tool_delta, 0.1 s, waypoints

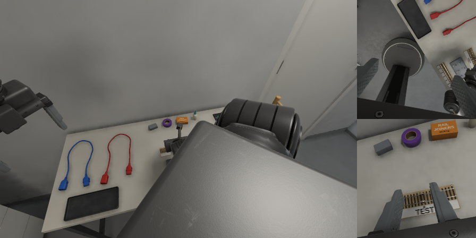R -23 690 473, -18 71 69, 97 1 24, 40. L -304 292 193, 0 100 0, 52 0 85, 110. Camera 796, 0 74 67, 100 0 0

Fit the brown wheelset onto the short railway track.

done
